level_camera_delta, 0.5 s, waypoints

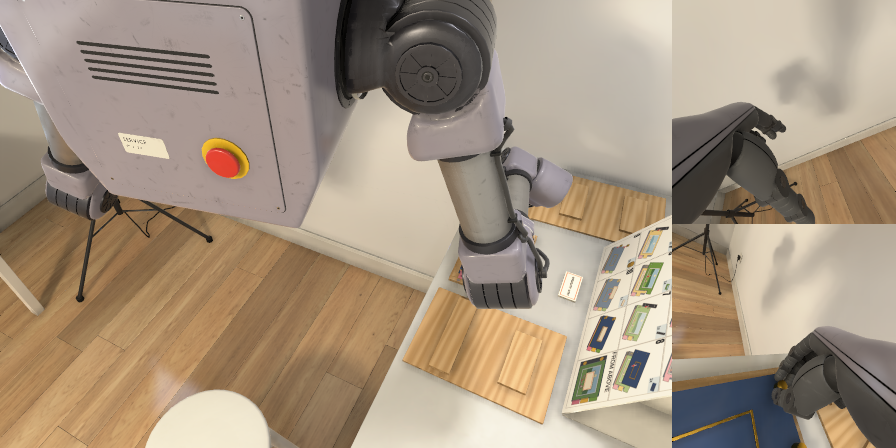R 306 838 784, 1 100 0, -33 0 94, 8, tips 15 36 123, 22 59 124, 5 60 125, -12 42 56, -28 39 51. L -373 726 1042, 0 100 0, -29 0 -96, 96, tips 15 12 123, 26 -105 124, 5 -106 125, -16 -106 122, -40 -102 103. Base. Camera 1619, -4 73 69, 100 5 0

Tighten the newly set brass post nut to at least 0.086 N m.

R498501502501613500492t502517494i499491498m500489495r500500500l500501500 L500500500t500500500i500500500m500500500 B500500500
